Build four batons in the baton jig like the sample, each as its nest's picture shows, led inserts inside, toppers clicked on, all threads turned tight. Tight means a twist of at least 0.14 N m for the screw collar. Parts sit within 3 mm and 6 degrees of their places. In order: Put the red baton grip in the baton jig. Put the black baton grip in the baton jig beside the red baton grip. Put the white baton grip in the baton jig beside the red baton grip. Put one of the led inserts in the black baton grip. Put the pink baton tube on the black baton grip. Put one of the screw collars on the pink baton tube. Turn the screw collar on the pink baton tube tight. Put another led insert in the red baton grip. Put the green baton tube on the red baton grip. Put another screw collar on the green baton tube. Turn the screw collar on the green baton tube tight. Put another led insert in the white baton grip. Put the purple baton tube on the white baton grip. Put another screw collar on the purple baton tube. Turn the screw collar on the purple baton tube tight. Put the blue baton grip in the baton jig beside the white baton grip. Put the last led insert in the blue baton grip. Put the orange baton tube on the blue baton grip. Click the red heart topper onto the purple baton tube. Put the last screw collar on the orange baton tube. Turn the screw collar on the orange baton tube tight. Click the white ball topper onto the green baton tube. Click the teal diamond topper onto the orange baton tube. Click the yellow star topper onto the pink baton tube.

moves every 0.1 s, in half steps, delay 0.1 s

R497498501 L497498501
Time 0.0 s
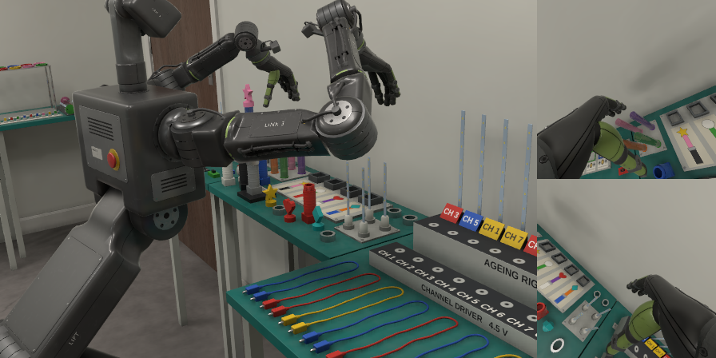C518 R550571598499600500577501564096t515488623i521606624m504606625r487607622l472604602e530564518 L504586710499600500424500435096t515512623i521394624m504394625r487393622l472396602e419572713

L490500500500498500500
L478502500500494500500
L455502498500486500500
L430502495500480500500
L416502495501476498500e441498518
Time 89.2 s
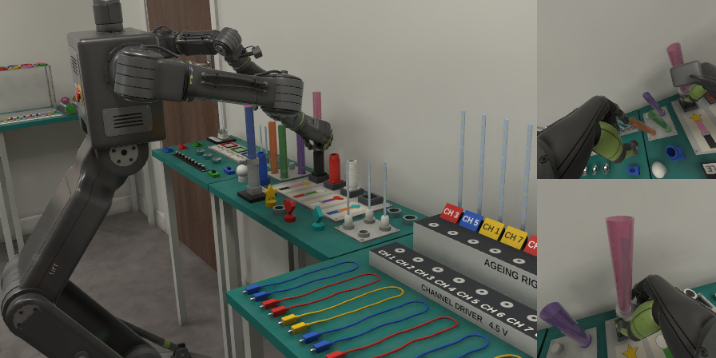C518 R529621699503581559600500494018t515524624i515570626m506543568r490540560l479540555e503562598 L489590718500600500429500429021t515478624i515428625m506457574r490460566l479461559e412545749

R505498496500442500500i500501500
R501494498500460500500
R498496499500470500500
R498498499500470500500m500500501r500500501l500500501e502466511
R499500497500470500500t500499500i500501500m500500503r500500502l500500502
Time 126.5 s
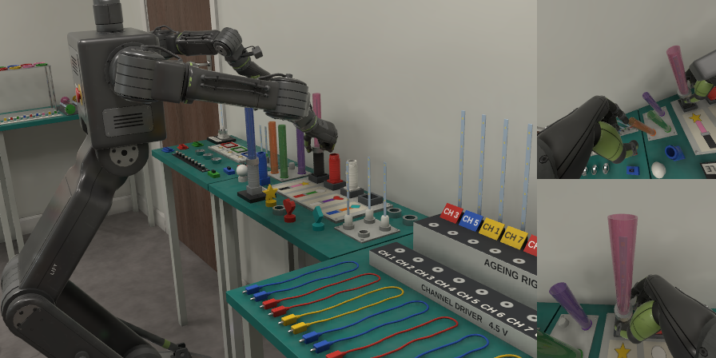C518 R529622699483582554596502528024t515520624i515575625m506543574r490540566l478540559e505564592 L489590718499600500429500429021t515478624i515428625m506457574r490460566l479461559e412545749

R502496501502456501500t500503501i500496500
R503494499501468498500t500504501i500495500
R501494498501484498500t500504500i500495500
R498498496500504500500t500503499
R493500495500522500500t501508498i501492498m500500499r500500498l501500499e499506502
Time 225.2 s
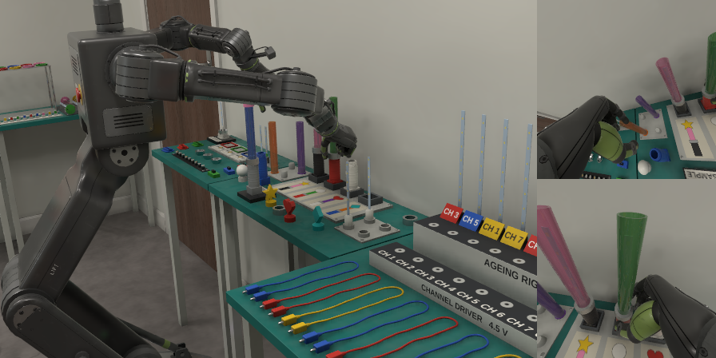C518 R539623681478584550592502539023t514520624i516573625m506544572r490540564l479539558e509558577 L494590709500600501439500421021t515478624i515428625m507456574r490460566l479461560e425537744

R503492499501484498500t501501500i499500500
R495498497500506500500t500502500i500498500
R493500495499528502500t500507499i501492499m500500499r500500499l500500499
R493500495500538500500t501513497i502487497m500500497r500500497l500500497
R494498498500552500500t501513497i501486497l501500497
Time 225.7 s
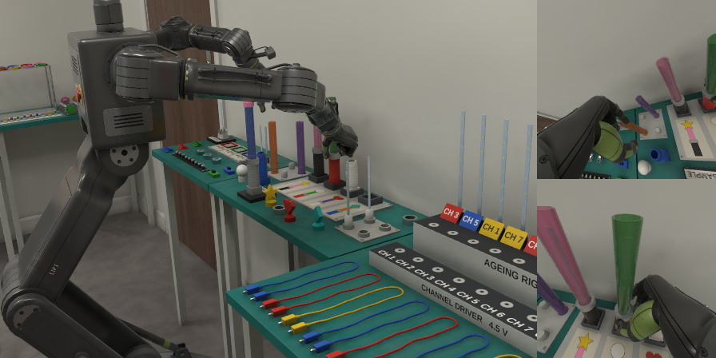C518 R539622681479584550593502536019t515524624i515570625m506544573r490540565l479539559e509556577 L494590709500600501439500421021t515478624i515428625m507456574r490460566l479461560e425537744

R492498497500576500500t502513498i501486497m500500497r500500497e487542532
R490496500501596498500m500500497r500500497l501501498e481536570
R489496502499606497500t502513497m500500497l500500498e469534600
R491498503498592499500t501508498i501492498m500500499r500500499l500500499e463526606
R493498500500554500500t500501500i500499500m500500502r500500501l500499501
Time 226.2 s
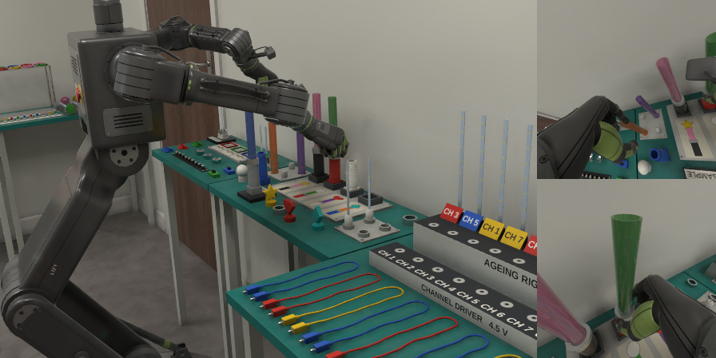C518 R539622682521584550592501460017t514524624i515570625m507544568r490540561l479540555e505566590 L494590709500600501439500421021t515478624i515428625m507456574r490460566l479461560e425537744

R498498496500504500500t500498500i500502500r500500502
R505498493500450500500t500497500i500503500
R507498493500414500500e532476408
R506500495499398502500e529464408
R506498499500402500500i500501500l500500501e521458434
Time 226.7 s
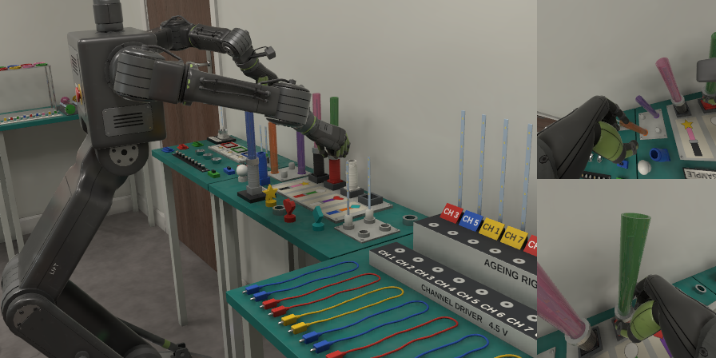C518 R539623681505584553599501488023t514521624i515573625m507544570r490540563l479539556e506566586 L494590709500600501439500421021t515478624i515428625m507456574r490460566l479461560e426537744

R504496501503426499500t501499500m500500502r500500502
R502494501503446499500i500501500m500500503l500500502
R500496500500454500500t501503500i500496500m500500504r500500503l500500503
R503494499500470500500t501503500i501497500m500500502l500500502
R503492499503486499500t500501500i500498500
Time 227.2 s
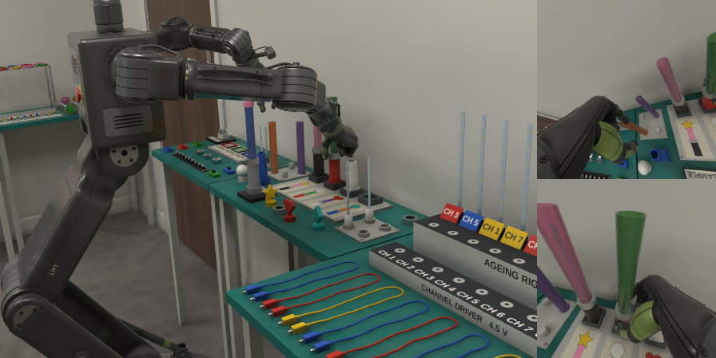C518 R540623681474584548589501545021t515522624i515572625m507544574r490540565l478539559e509556578 L494590709500600501439500421021t515478624i515428625m507456574r490460566l479461560e425538744

R495498497500508500500t500502500i500497500
R493500495500528500500t501508499i501491498m500500498r500500498l501500499
R492498497500540500500t501513498i501486497m500500497r500500497l501500497
R492498497500556500500t501513497i501486497m500500497
R492498497498580499500t502514497m500500497r500500497l501500497e485546536
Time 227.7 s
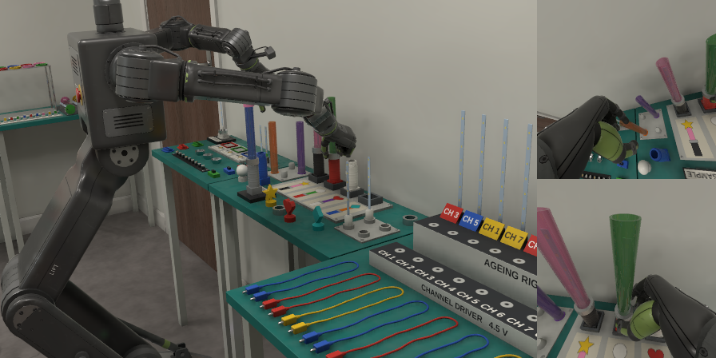C518 R539622681481584551595502532018t515524624i515569625m507544572r490540564l479539558e509558577 L494590709500600501439500421021t515478624i515428625m507456574r490460566l479461560e425538744

R491498499501596498500i502486497m500500497r500500497e479540573
R489498502501604498500m500500497l501501498e468534602
R491498503500588500500t501508498i501492498m500500499r500500499l500500499e465524603
R492498502498550499500t500501500i500499500m500500502r500500501l500500501
R497498498498518499500t500498500i500502500r500500502
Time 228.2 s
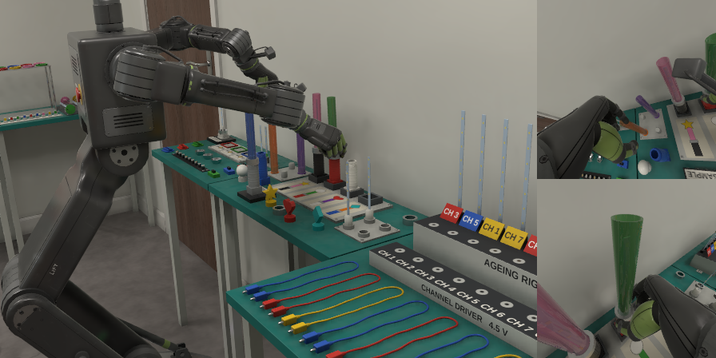C518 R539622682527584547586501450018t514524624i515569625m507544568r491540561l479539555e503568595 L494590710500600501439500421021t515478624i515428625m507456574r490460566l479461560e425537744

Rt501496500i500504500
Rt501497500
Rt500498500
Rt500499500i500501500m500500502r500500501l500500502
Ri500501500m500500503r500500502
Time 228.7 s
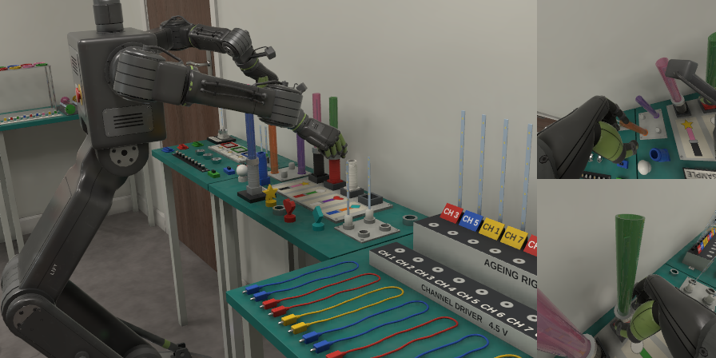C518 R539622681529584546584500446024t515520624i515573626m507544570r491540563l479539556e501568598 L494590709500600501439500421021t515478624i515428625m507456574r490460566l479461560e426537744

hold
Rm500500502r499500502l500500502
hold
hold
hold
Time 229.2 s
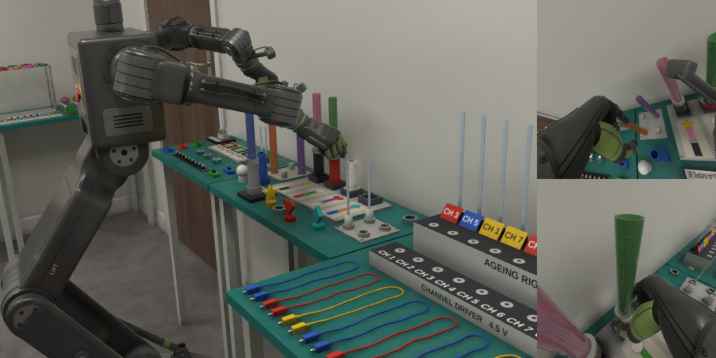C518 R539622682529584546584500446024t515520624i515574626m507544574r490540565l479539559e501568598 L494590709500600501439500421021t515478624i515428625m507456574r490460566l479461560e425537744

hold
hold
R503498495500460500500
R506498495500416500500e535480405
R508498491501398503500e533470396
R506496495501398503500e524458419
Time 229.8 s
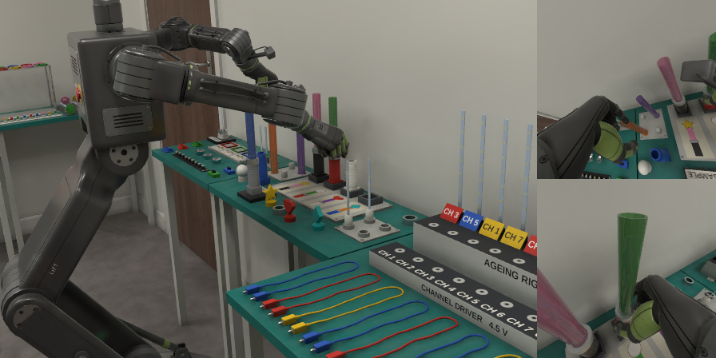C518 R539623682519584550593500464024t515520624i515574626m507544574r490540566l479539559e505566588 L494590710500600501439500421021t515478624i515428625m507456574r490460566l479461560e425537744

R505494496503418499500e516460455
R504492501503442499500
R502496501500454500500
R503496499501464498500t500505500i500494500
R503494499503480499500
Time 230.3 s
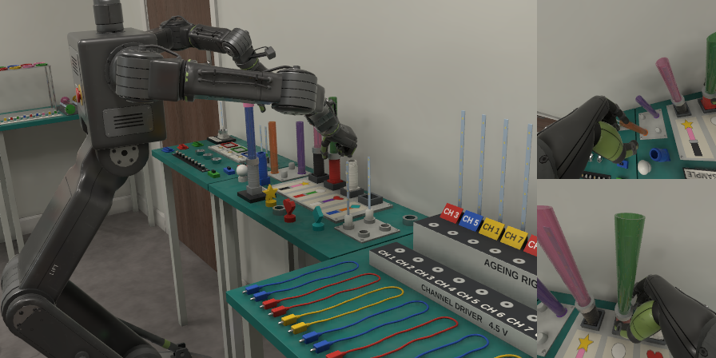C518 R539623681477584549591502541024t515520624i515574626m507544574r490540566l479539559e509556578 L494590709500600501439500421021t515478624i515428625m507456574r490460566l479461560e425537744

R498496496500502500500
R493498495500522500500t501503500i501496499
R492498497500536500500t501508498i501490497m500500498r500501498l500500498e496526495
R494500498500546500500t502514497i502486496m500500497r500500497l501500497e494532505
R492500497500568500500i501487497m500500497r500500497
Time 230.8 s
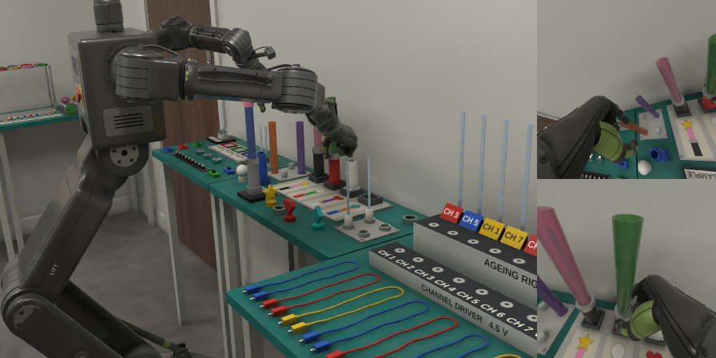C518 R539622681480584550594502535018t514523624i516569625m507544573r490540565l479539559e509557577 L494590709500600501439500421021t515478624i515428625m507456574r490460566l479461560e425537744

R491498499500592500500t502514497i501487497m500500497r500500497l501501497e481544555
R490496500501604498500m500500497r500500497e473536591
R489496502499600497500t501510498i501490498r500500498l500500499e464528611
R492498502498566499500t501503499i501497499m500500501r500500501l500499501
R497498498498520499500t501499500i501501500m500500502r500500502
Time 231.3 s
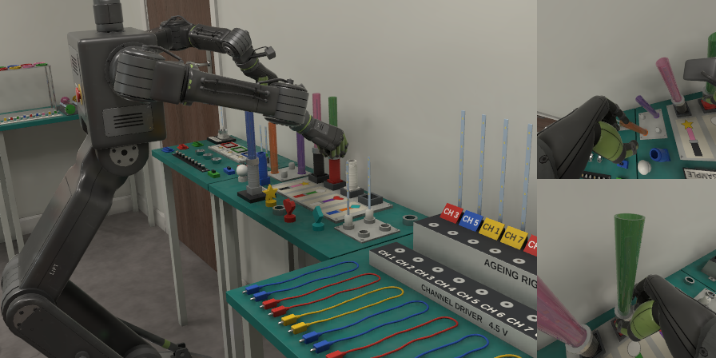C518 R539622681523584549590501457017t514524624i515569625m507544569r490540561l479540555e504567594 L494590709500600501439500421021t515478624i515428625m507456574r490460566l479461560e425537744

R505498493500466500500t502497500i500503500
R507498493500422500500t502497500e532478412
R507500493499402502500e530468404
R505500496499398502500i500501500m500500501r500500501l500500501e523462426
R504496501502418501500t500499500i500501500m500500502r500500502l500500502
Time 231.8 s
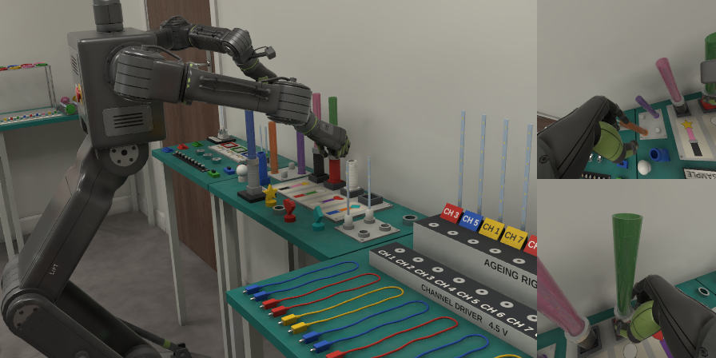C518 R539623681509584553598501483022t515521624i516572625m507544570r490540562l479539556e507564583 L494590709500600501439500421021t515478624i515428625m507456574r490460566l479461560e426537744

R503494499503442499500i500501500m500500503
R500496500500452500500r500500502l500500502
R503494499500464500500t500504501i499495500m499500502r500500502
R504492501503480499500
R497498498501502498500t500504500i500496500
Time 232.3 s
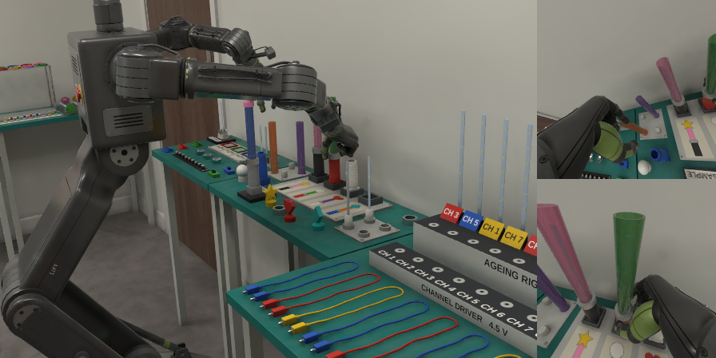C518 R540622681474584548589501546023t515521624i515572625m507544574r490540565l478539559e509554578 L494590709500600501439500421021t515478624i515428625m507456574r490460566l479461560e425537744

R493500495500524500500t500503499i501496499
R493500495500536500500t500508498i501491498m500500498r500501498l501500499
R492500497500548500500t501513497i501486496m500500497r500500497l501501497
R492500497500572500500t502513497m500500497r500500497e488544528
R491498499500594500500t503514497i501486496m500500497r500500497l501500497e482538561
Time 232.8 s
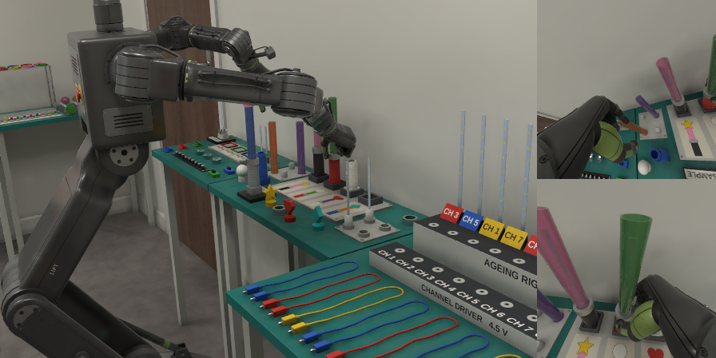C518 R539623681485584552597501525018t514524624i515569625m506544572r490540564l479539558e509560577 L494590709500600501439500421021t515478624i515428625m507456574r490460566l479461560e425537744

R490496500501604498500t504513497m500500497r500500497l500500498e473534595
R491498503499598497500t504509498i501490498m500500498r500500498e464528609
R492498502498562499500t502502500i500497500m500500501r500500501l500500501
R495498497498526499500t503498500i500501500m500500502
R499498494500508500500t503496501i500503500r500500502
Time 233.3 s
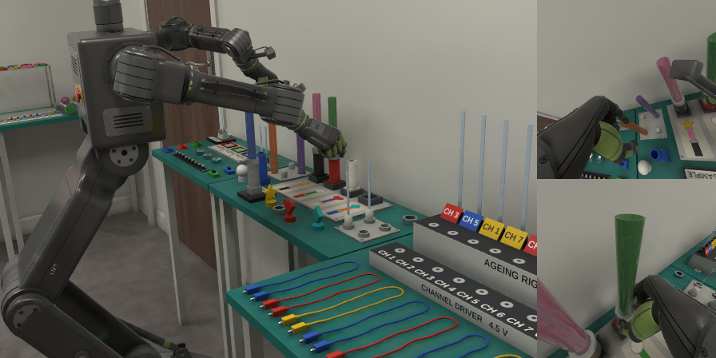C518 R539622682527584547586500450017t510524623i516570625m506544569r490540561l479540555e502568597 L494590710500600501439500421021t515478624i515428625m507456574r490460566l479461560e425538744

hold
hold
Rt501499500m500500501r500500501l500500501
Rm500500502r500500502l500500502
Rt502499500i500501500m500500503
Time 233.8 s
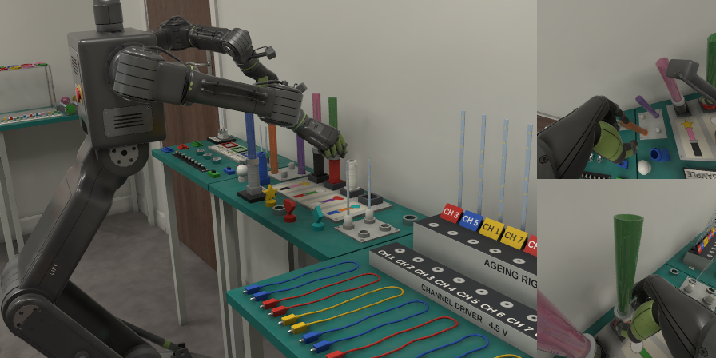C518 R539622681529584546584500446023t513520624i516573625m506544571r490540563l479540556e502568598 L494590709500600501439500421021t515478624i515428625m507456574r490460566l479461560e425537744

R499498497500498500500t502498500i500503500r500500502l500500502
R502498497500464500500t501498500i499503500
R508498496500422500500m500500501e533478411
R510498492499398502500e533468396
R506498495501394503500e524462417
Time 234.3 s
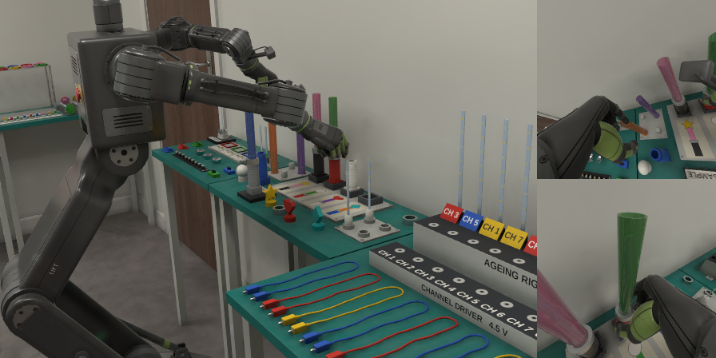C518 R539623682515584552596500472026t515518624i515576625m506544574r490540566l478539559e505566589 L494590710500600501439500421021t515478624i515428625m507456574r490460566l479461560e425537744

R504496498502414501500e514462451
R503494499503440499500
R502496501503454499500
R502494501503464499500t500505500i500495500
R503492499501480498500
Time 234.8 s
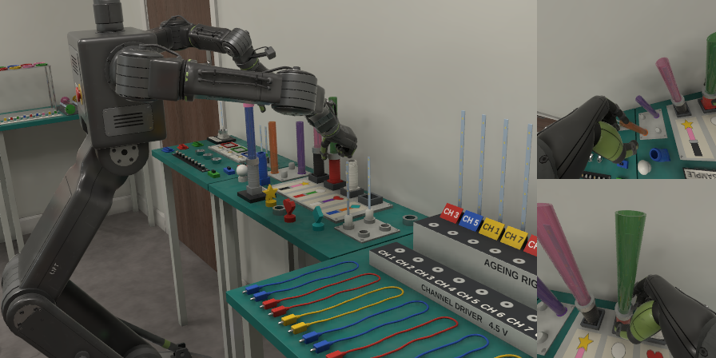C518 R539623681478584550593502537027t515518624i515576625m506543574r490540566l478539559e509557578 L494590709500600501439500421021t515478624i515428625m507456574r490460566l479461560e425537744

Ri500495500
Rt500504500i500495500
Ri500495500
Rt501504499i501494499
Rt501511498i501488497m500500497r500501498l501500498
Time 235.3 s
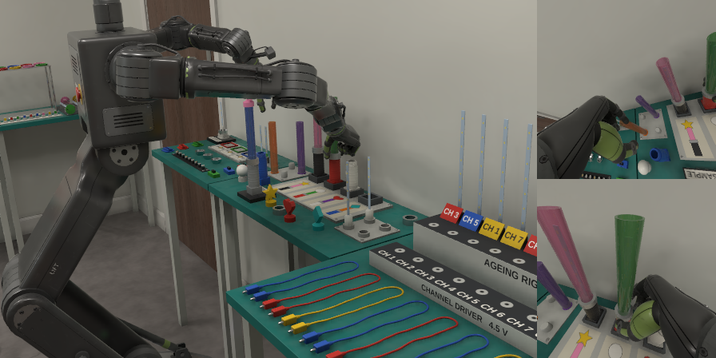C518 R540622681473584547587501549019t515523624i515571626m506543574r490540566l478539559e509554579 L494590709500600501439500421021t515478624i515428625m507456574r490460566l479461560e425537744

Rt502518495i503482494r500500497
R495498497500504500500i502483495m500500497l501500497
R492500497500518500500t502520495i502483495m500500497r500500497
R492498497500534500500t502519495m500500497r500500497l500500498
R492498497500548500500i502482495m500500497l500500498
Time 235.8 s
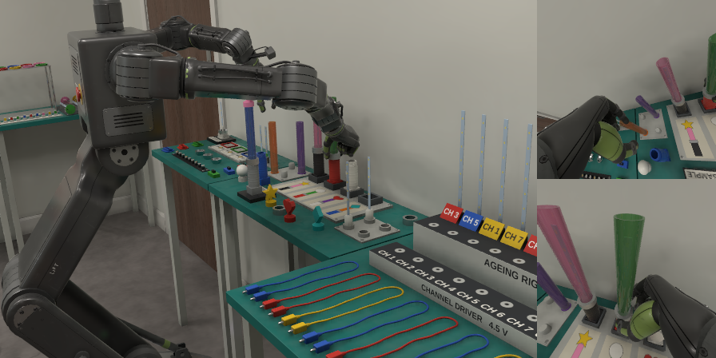C518 R539623681475584548590501544017t514524624i515569625m506544570r491540562l479540556e509555578 L494590709500600501439500421021t515478624i515428625m507456574r490460566l479461560e425537744

R495500497500554500500m500500497r499500497l500500498e492534511
R498498496501538498500
R498498499501516498500t508517496m500500497r500501497l500501498
hold
R501500498500502500500
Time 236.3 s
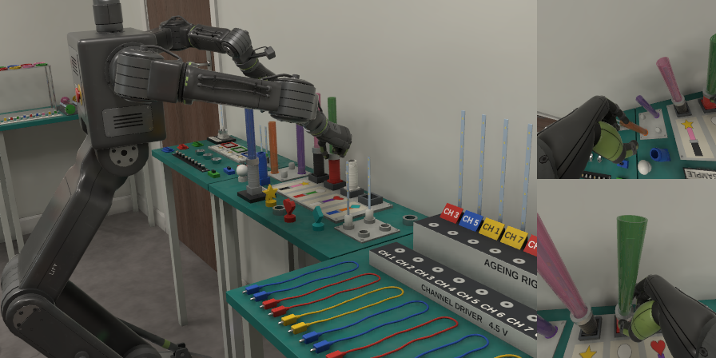C518 R539622681493584554599501512016t510526623i515569625m506544566r490540559l479540554e508562579 L494590709500600501439500421021t515478624i515428625m507456574r490460566l479461560e425537744

Rt508514497i501485496m500501499r500501499l500501499
Rt503505499i500494499m500501500r499500500l500500499
R497498498500500500500t500499500i500501500m500500501r500500501l500500501
Rt500497500i500503500
Rt500495500i500504500
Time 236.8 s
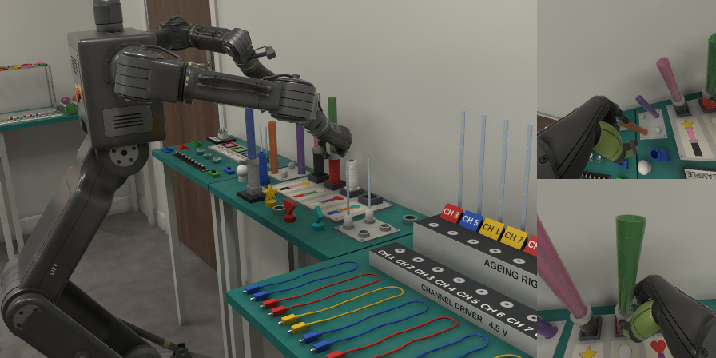C518 R539622681492584554599501512018t510524623i515571626m506544565r490541558l478541552e508562579 L494590709500600501439500421021t515478624i515428625m507456574r490460566l479461560e425537744

R499492487t500496500i500503500
R501484474t506499501i500499500m500500509r500499508l501498507
R509478455500496500500t505506500i500493499m500500508r499499507l501498506
R519474440497492501500t505513499i501487498m500500504r499500503l500499503
R541476424496488499500t501501501i500498500m500500502r500501502l500500502e506460436
